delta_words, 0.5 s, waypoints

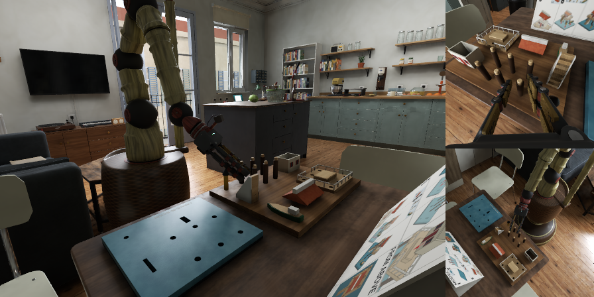R 57 251 689, 72 65 -25, -32 0 -95, 38. Camera 1062, -1 25 97, 100 3 0

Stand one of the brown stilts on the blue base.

R right 0 tipaway 0 close 29
